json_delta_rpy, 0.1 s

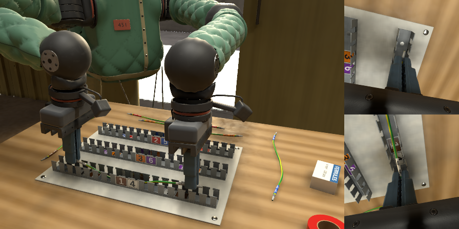R 789 -423 843, -5 -5 -100, 64 -77 0, 3. L 983 -261 844, 11 -4 -99, 63 -77 10, 3. Camera 1369 -533 1177, -79 47 -40, 51 86 1

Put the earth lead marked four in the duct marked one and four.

{"right": {"position": {"x": 0.4, "y": 0.1, "z": -0.2}, "rotation": {"roll": 0.0, "pitch": 0.1, "yaw": 0.5}, "grip": 0.36}, "left": {"position": {"x": -0.4, "y": 0.4, "z": 0.1}, "rotation": {"roll": 0.1, "pitch": -0.1, "yaw": 0.1}, "grip": 0.36}}
